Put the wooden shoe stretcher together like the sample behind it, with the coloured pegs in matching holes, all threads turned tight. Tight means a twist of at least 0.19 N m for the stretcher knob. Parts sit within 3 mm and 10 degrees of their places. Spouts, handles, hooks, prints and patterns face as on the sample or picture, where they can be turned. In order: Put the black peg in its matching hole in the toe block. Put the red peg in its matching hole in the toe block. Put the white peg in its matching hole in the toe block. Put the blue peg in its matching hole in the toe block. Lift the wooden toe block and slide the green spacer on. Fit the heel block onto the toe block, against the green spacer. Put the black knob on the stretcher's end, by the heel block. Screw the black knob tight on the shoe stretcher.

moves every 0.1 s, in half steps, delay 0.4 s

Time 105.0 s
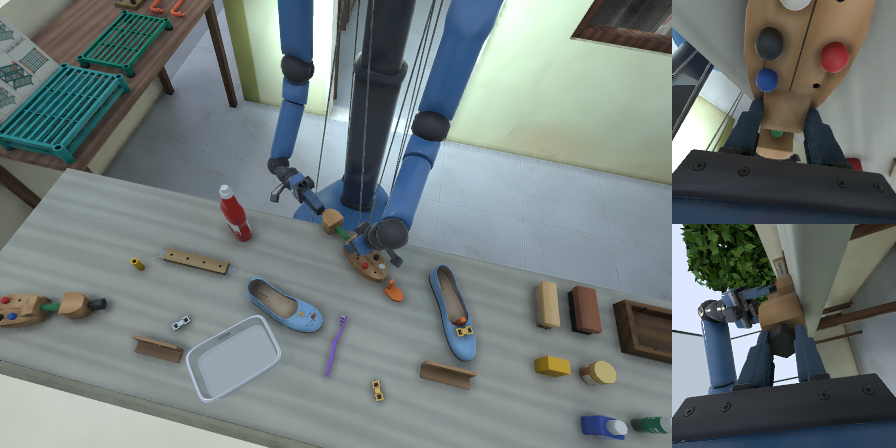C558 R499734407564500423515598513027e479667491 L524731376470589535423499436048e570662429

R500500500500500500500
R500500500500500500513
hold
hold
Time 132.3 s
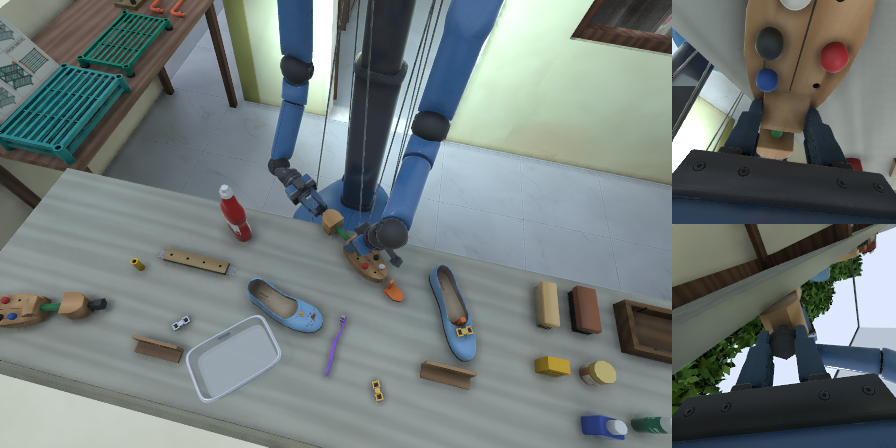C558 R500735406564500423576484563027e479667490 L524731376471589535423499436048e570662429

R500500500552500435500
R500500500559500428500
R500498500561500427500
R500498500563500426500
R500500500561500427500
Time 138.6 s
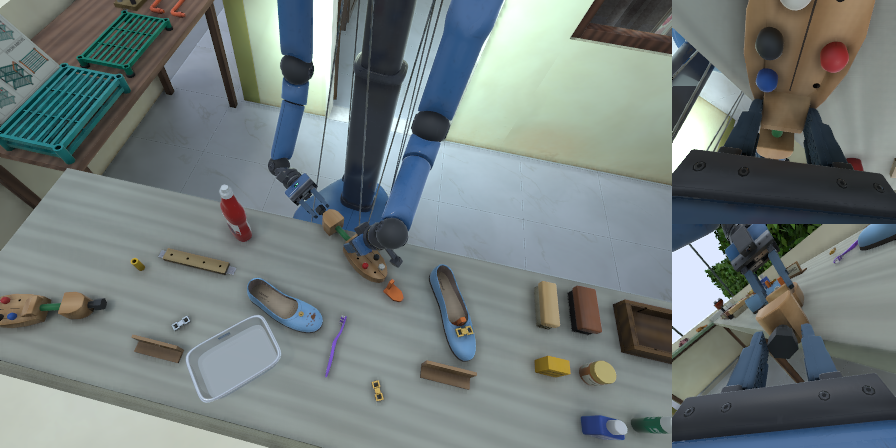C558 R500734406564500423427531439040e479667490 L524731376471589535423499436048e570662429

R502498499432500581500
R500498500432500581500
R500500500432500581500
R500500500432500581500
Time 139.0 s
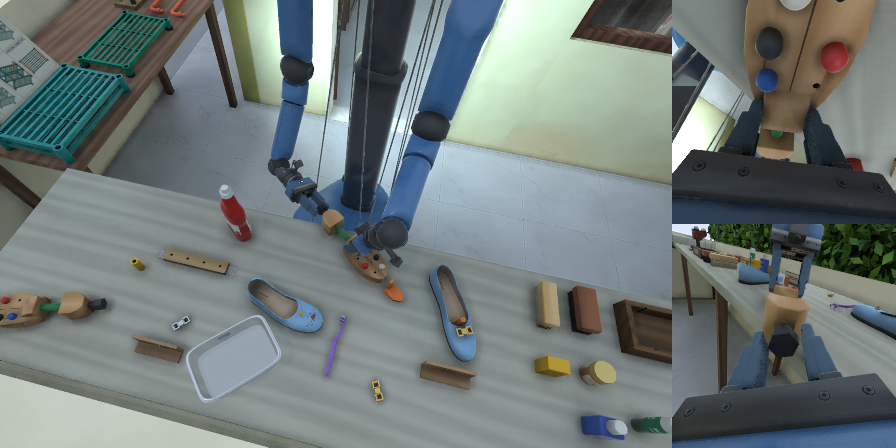C558 R500735406564501423433453443040e479667490 L524731376471589535423500436048e570662429

R500500500432498581500
R500500500432498581500
R500500500434500580500
R500500500432500581500
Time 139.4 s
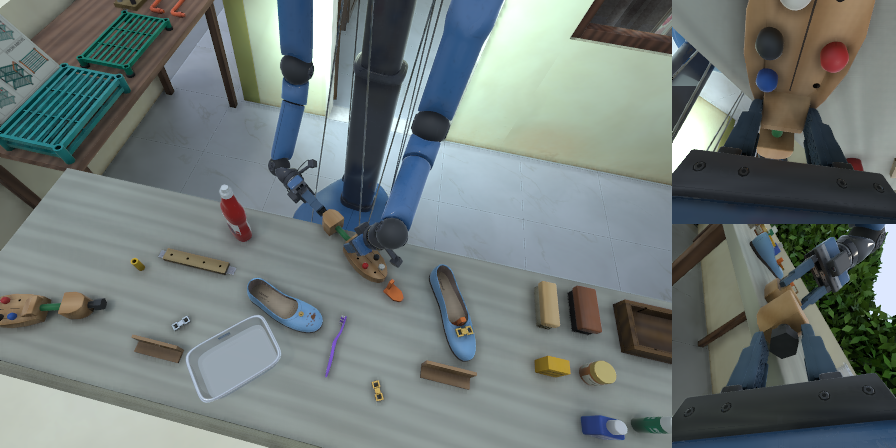C558 R500734406564500423479404483040e479667490 L524731376471589535423499436048e570662429

R500498500432500581500
R500498500432500581500
R500500500438500575500
R500500500462500545500
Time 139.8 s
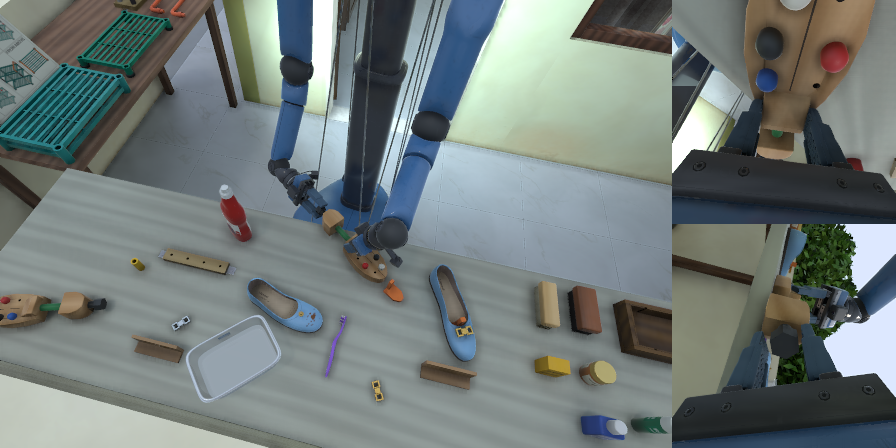C558 R500735406564500423539414532040e478667490 L524731376471589535423500436048e570662429

R501500502486500516500
hold
R500500500500500500460
hold
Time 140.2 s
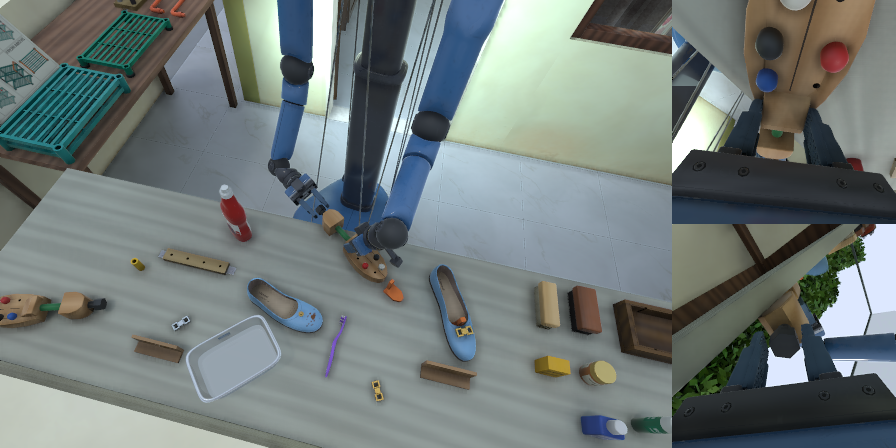C558 R500734406564500423574475562040e479667490 L524731376471589535423499436048e570662429

hold
hold
hold
hold
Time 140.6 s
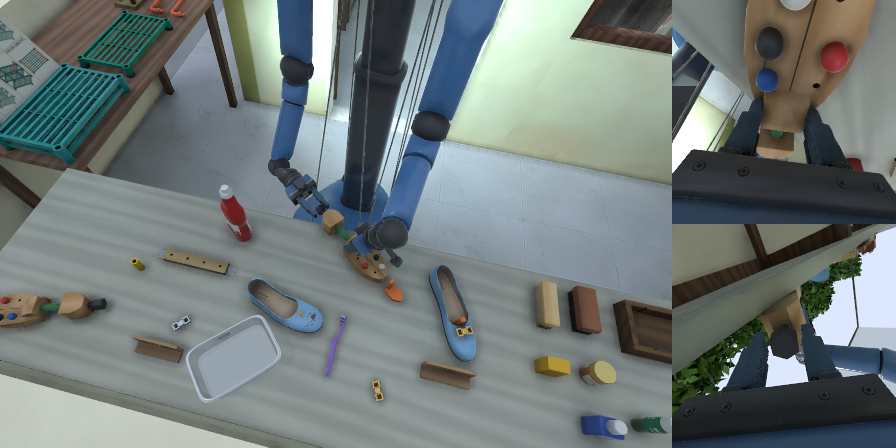C558 R500735406564500423576484563040e478667490 L524731376471589535423499436048e570662429

hold
hold
R500500500516500481500
R500500500531500462500
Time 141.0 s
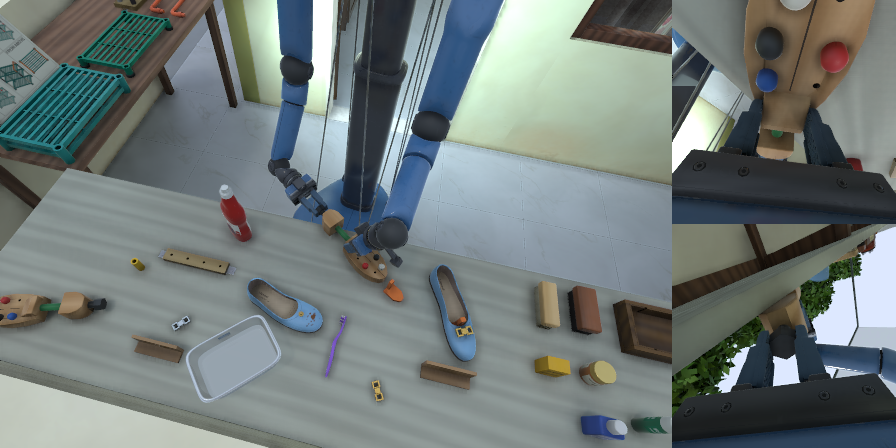C558 R500735406564500423576484564027e478667490 L524731376471589535423499436048e570662429

R500500500537500456500
R500500500537500456500
R500500500494500509500 L500498500500500500500
hold
R500500500492500510500
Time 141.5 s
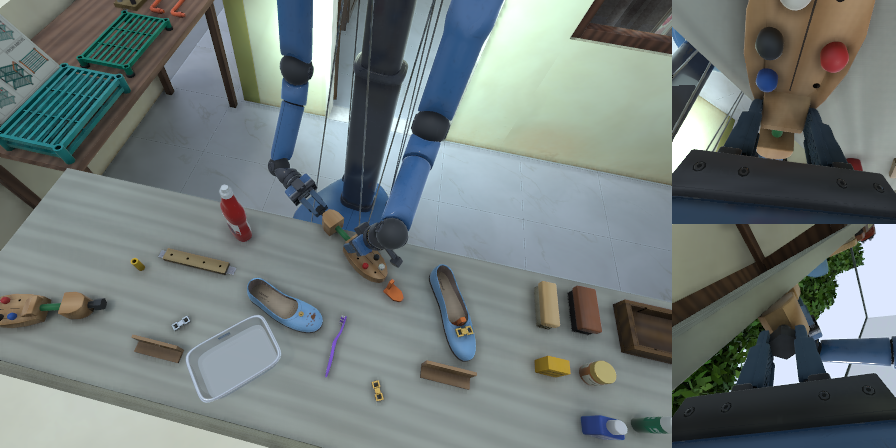C558 R500735406565500424572467561027e478667489 L524731376471589535423500436048e570662429

hold
hold
R500500500506500494500
R500500500512500485500
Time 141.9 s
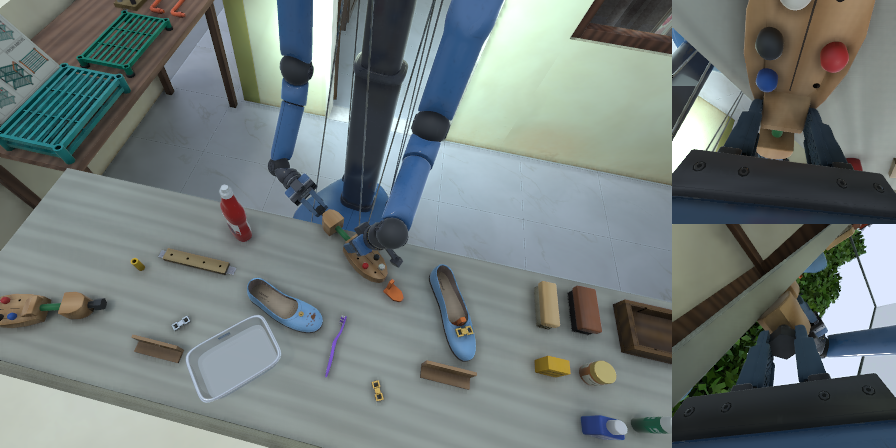C558 R500734406565500424570460559027e478667489 L524731376471589534423499436048e570662429

R500500500516500481500
R501500502515500482500
R501500502512500488500
R500500500506500494500
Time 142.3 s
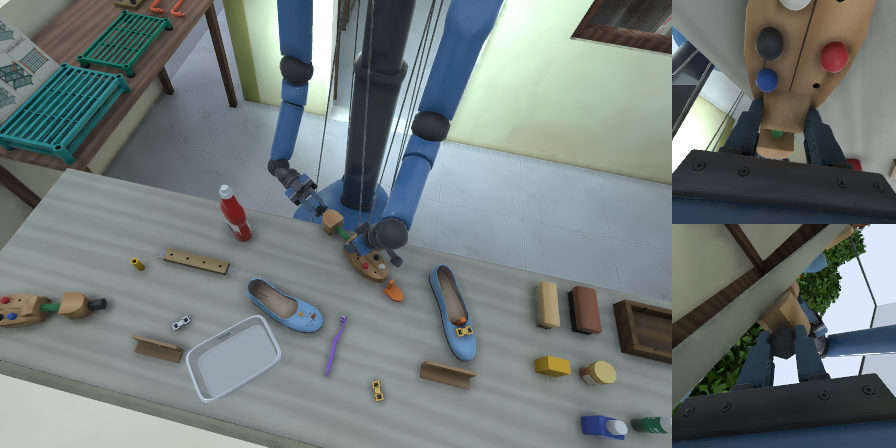C558 R500734406565500424569457559027e478667489 L524731376471589535423500436048e570662429

hold
R500500500
hold
R500500500506500491500
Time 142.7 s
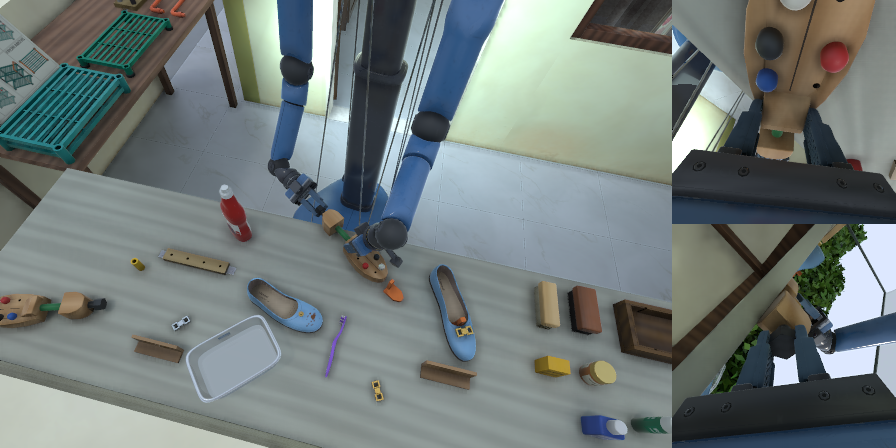C558 R500734406565500424565447555027e478667490 L524731376471589535423501436048e570662428

R500500500511500487500
R500500500512500485500
R500500500511500487500
R500500500508500490500
hold
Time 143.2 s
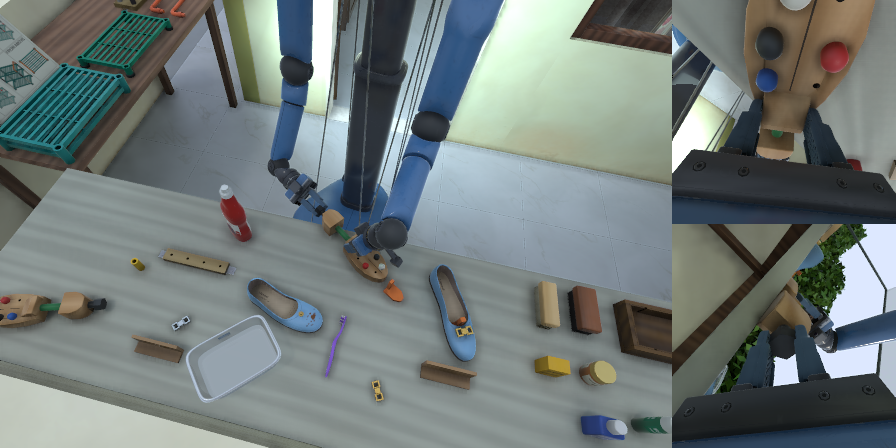C558 R500734406565500424563443554027e478667489 L525731376471589535423501436048e570662428

hold
R500500500503500498523
hold
hold
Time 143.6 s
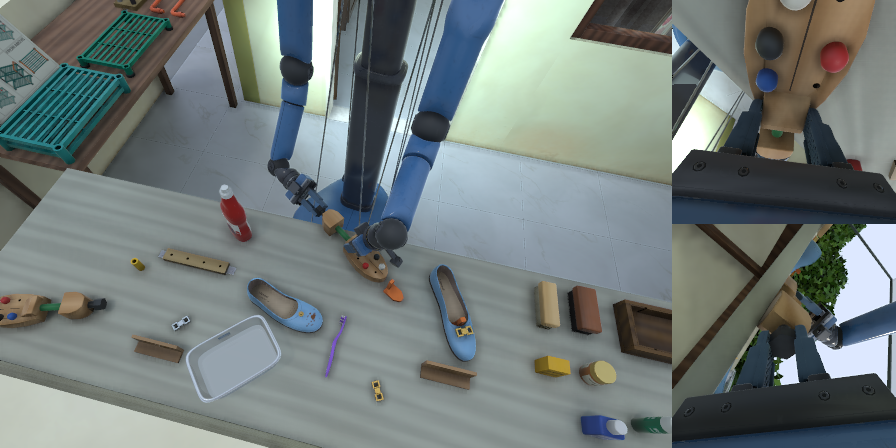C558 R500734406565500424559437550027e478667489 L525731376472589535423501436048e570662428

hold
hold
hold
R499500503
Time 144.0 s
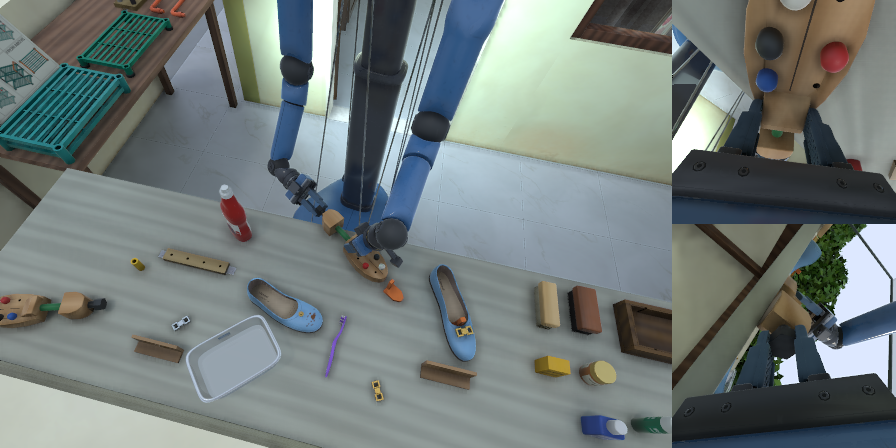C558 R500734406565500424559437550027e478667489 L525731376471589535423501436048e570662428

R491500512
R481500526
R473500536
R467500539 L500494500500498500500
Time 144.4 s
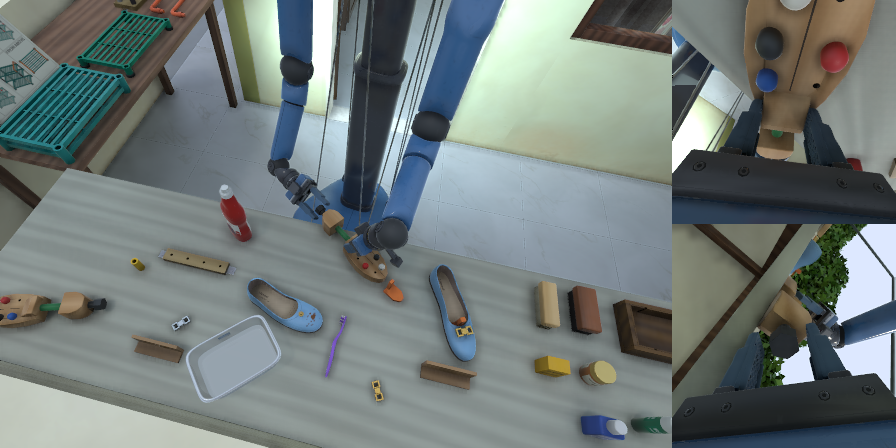C558 R500734406565500424558436549050e478667490 L524731376471589535423500436048e570662429

R471498534 L500480500500492500500
R479498527 L500468500500484500500
R488500515 L502476499500476500500
L502490499500470500500
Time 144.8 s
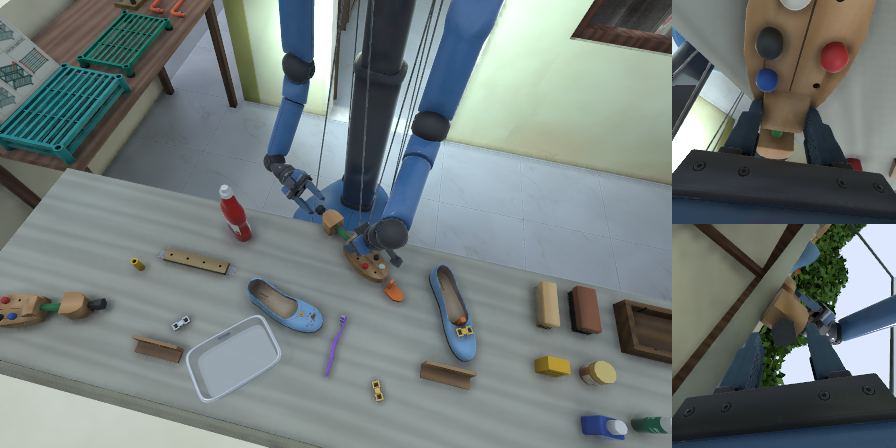C558 R495735412565501424558435549050e480667492 L524731376471589535423500436048e570662429

L502496499500466500500
L502498499500464500500
L501498497500466500500
L501500497500468500500
